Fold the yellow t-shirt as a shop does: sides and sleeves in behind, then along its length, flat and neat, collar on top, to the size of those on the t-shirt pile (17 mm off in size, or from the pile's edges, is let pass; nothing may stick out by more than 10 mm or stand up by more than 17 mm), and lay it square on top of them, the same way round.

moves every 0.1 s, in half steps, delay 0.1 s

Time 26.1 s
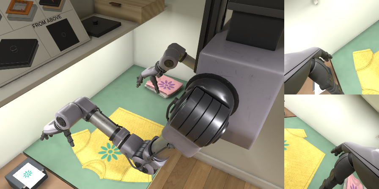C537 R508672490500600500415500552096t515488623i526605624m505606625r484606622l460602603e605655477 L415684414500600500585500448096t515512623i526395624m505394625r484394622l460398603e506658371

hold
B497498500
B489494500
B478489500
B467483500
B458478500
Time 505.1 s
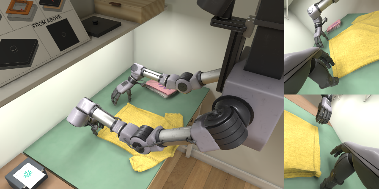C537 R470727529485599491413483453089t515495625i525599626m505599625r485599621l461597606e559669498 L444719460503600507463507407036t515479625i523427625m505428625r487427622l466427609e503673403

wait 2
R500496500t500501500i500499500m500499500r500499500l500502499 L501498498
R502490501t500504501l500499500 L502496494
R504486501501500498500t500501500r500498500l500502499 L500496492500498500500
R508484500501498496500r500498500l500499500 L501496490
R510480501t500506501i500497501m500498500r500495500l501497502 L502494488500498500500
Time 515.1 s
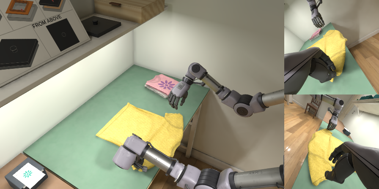C537 R553709498495600496424493436033t515523624i523571625m505571625r487572621l467572609e630682467 L497726409501600503464503407003t515462624i521443625m505444625r488444622l470443609e559680358

L500504500498500501500t500510500i501491500m500491500r499492500l499494500
Lt500511500i501489500m500489500r499491500l498492500
Lt500511500i501489500m500489500r499491500l498491500
L500502500t500508500i501492500m500491500r499490500l498491500
Lt500505500m500495500l499493500
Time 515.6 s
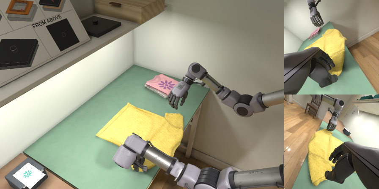C537 R553709498495600496424493436033t515523624i523571625m505571625r487572621l467572609e630682467 L497726409501600501463501407027t515474624i522432625m505432625r487434621l468433609e559680358

hold
Lr500499500
L500504500
L500510500
L500512500
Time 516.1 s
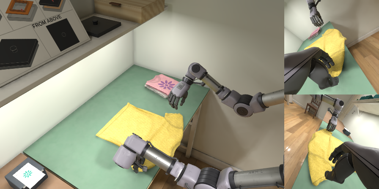C537 R553709498495600496424493436033t515523624i523571625m505571625r487572621l467572609e630682467 L497727409501600501463501407037t515479624i523427625m505427625r487427622l466427609e559680358

L500512500
L500508500
L500506500
hold
hold
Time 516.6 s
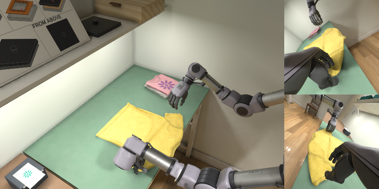C537 R553709498495600496424493436033t515523624i523571625m505571625r487572621l467572609e630682467 L497729409501600502463502407037t515479624i523428625m505428625r487427622l466427609e559680358

Lt500498500m500500501r500502500l500502500
Lm500499501r500504500l501503500
Lt500493499i500502500m500501500r500505500l501505500
Lt500499500m500501500r500501500l500501500
Lt500497499i500501500r500502500l500502500
Lt501491499i500504500m500503500r500502500l500502500
Lt500500501i500501501m500502501r500501500l500500501
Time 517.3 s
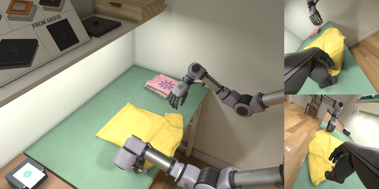C537 R553709498495600496424493436033t515523624i523571625m505571625r487572621l467572609e630682467 L497729410501600502463502407031t515475624i523429625m505428625r487431622l467430609e559680358

Lt500499500i500501500m500500501r500502500l500501500
Lt500493498i500505499m500503500r500503500l501503500
Lt501483495i499510498m500506499r500504500l501504500
Lt502482494i499511497m500507498
Lt502482493i499511497m500508498r500502500l500502500
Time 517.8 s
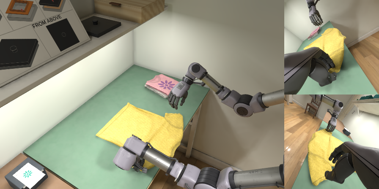C537 R553709498495600496424493436033t515523624i523571625m505571625r487572621l467572609e630682467 L497729410501600502463502407008t516459620i522438624m505433624r488435622l468434610e559680358

Li499508498m500506499r500503500l501503500
Lt501491497
Lt501491497i499509498m500504499r500503500l501503500
Lt502489496i499510497m500505499r500503500l501503500
Lt502488495i499511496m500506498r500503500
Lt502487495i499512496m500506499r500503500l501502500
